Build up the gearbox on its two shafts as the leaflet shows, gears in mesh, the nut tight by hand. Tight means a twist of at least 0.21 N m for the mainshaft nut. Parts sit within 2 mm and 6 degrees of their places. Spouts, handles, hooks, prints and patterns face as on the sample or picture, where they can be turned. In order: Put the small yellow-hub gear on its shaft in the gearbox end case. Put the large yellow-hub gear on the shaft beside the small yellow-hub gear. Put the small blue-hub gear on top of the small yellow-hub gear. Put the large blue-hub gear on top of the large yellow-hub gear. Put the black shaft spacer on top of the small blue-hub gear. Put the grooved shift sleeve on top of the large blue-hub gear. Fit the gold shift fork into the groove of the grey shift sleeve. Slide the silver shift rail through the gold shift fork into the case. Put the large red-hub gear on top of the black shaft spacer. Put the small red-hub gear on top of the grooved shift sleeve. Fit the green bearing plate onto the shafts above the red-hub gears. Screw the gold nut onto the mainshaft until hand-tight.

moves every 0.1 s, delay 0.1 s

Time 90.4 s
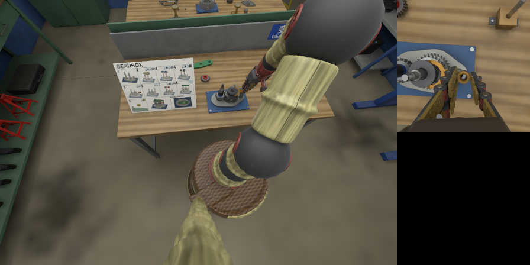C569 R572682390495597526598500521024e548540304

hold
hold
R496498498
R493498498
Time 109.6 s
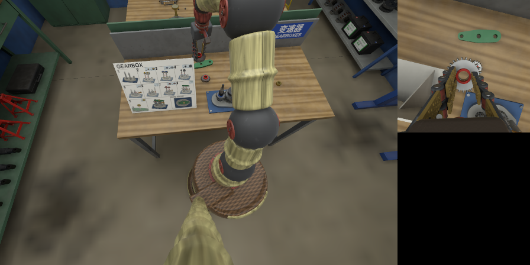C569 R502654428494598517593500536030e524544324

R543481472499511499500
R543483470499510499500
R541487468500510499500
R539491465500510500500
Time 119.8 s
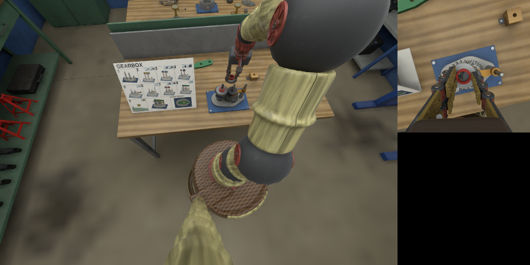C569 R546659393501598518600501491030e537533295

R511502487
R505503494499501500500
hold
hold
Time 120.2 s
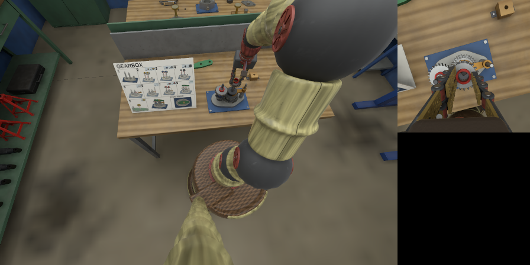C569 R550660388502598517599500488030e538532291

hold
R500497498
hold
R500502499
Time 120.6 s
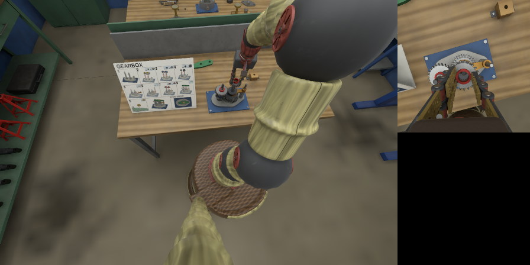C569 R551659388502598517599500488030e538532291

R500509499501499499500
R500516499
R499519499
R500519499
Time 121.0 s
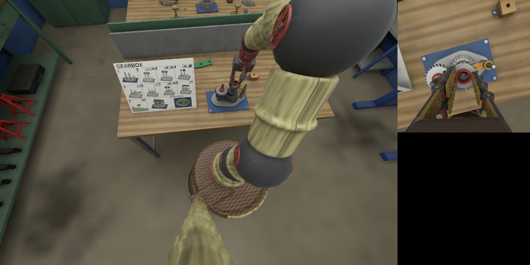C569 R551665388503598518599499489030e538533293

R500515499
R500511498
R500510498
R500509499
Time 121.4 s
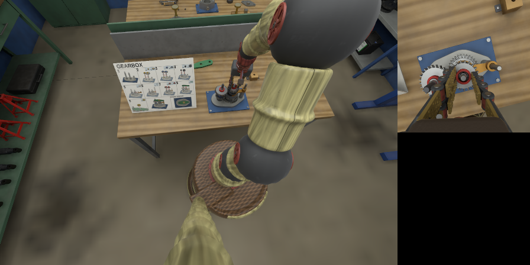C569 R551673388503598518599499489030e538535298

R500508499
R500505499
R500501499
hold
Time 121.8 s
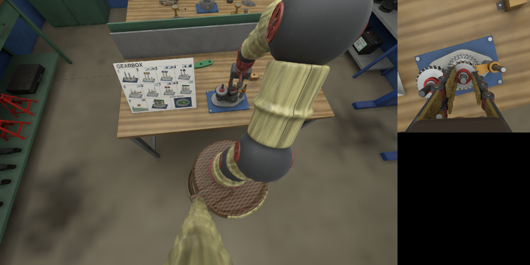C569 R551676388502598518599499489030e539536300

hold
R500500499500500500515
hold
hold
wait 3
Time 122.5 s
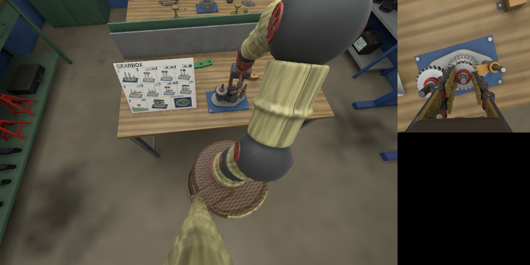C569 R551676388502598518599500489034e539536301

hold
hold
hold
hold
R500491499500500500526
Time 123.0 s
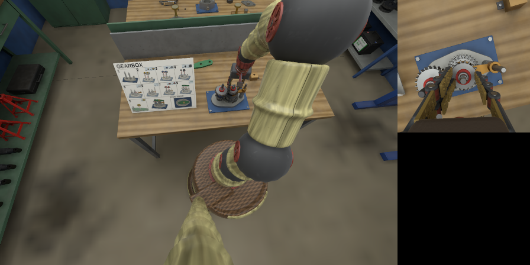C569 R551676388502598518599500489045e539536301

R500482499
R499470500500501500500
R498462502500503500500
R491461514499507500500
